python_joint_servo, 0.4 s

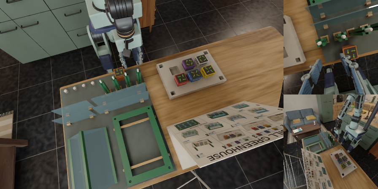R joints -21 17 -18 135 12 29 -7, 362 28 135, 0 1 -100, 0 -100 -1, 59. Torso joints 415. Base. Camera 749 -22 673, -37 7 -93, 30 95 -4
arm.servo_j([-0.365, 0.297, -0.315, 2.357, 0.209, 0.506, -0.117])
arm.gripper.move(0.059)
torso.move(0.415)
base.move(0.000, 0.000, 0.000)

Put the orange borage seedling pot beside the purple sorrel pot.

arm.servo_j([-0.158, 0.317, -0.323, 2.396, 0.232, 0.453, -0.356])
